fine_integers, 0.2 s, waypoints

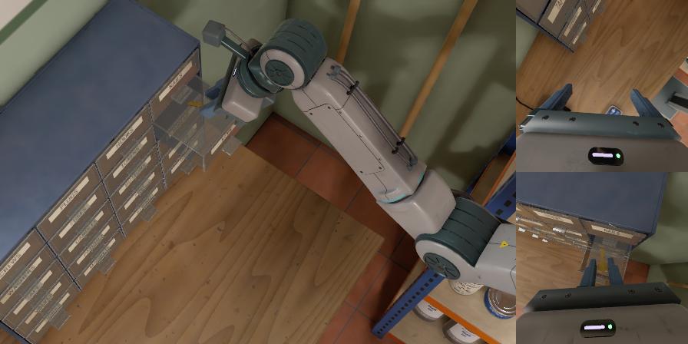R 815 -212 325, 50 18 -85, 34 -94 0, 21. L 720 247 223, 17 -22 -96, -86 -50 -4, 110. Camera 487 203 1238, 20 -36 -91, -82 -58 4
81521,-21201,32473,-28850,-5128,-8339,2072,71973,24720,22254,26019,-15051,3969,11000

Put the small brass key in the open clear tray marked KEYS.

81830,-21101,30649,-29088,-5168,-7706,70,72013,24729,22237,26017,-15058,3984,11000
